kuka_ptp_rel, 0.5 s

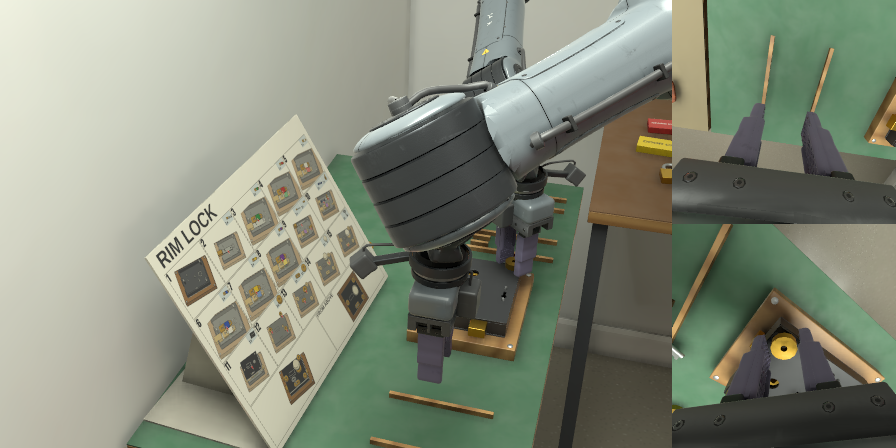R joints 62 24 -111 117 -72 -38 133, 235 -91 63, 0 0 -100, -75 66 0, 32. L joints 76 57 -113 129 -67 -27 -22, 283 250 130, 0 0 -100, 0 -100 0, 40. Torso joints 593. Base. Camera 124 1078 826, 27 -81 -52, -95 -31 -2

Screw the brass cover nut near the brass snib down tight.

R: PTP_REL {A1 6.68, A2 -3.13, A3 -7.85, A4 0.92, A5 6.15, A6 3.04, A7 -55.88}
